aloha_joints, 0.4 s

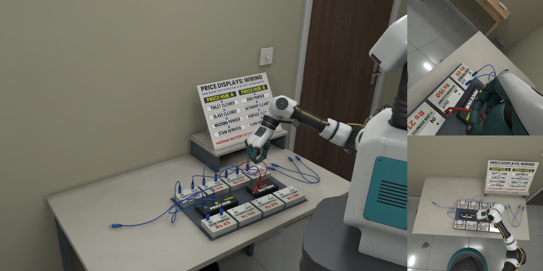R joints 15 55 103 88 -89 -52, 423 -371 195, 1 0 -100, 37 93 1, 0, tips 19 39 106, 19 49 107, 7 45 63, -10 43 56, -22 42 51. Torso joints 430. Base. Camera 30 861 899, 41 -81 -42, -89 -46 2
[0.254, 0.953, 1.794, 1.542, -1.555, -0.906, 0.00, 0.019, 0.039, 0.106, 0.019, 0.049, 0.107, 0.007, 0.045, 0.063, -0.010, 0.043, 0.056, -0.022, 0.042, 0.051, 0.430, 0.000, 0.000, 0.000]

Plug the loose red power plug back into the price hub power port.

[0.246, 0.965, 1.779, 1.599, -1.611, -1.032, 0.00, 0.019, 0.048, 0.101, 0.021, 0.041, 0.102, 0.007, 0.045, 0.063, -0.010, 0.043, 0.056, -0.021, 0.041, 0.051, 0.430, 0.000, 0.000, -0.001]
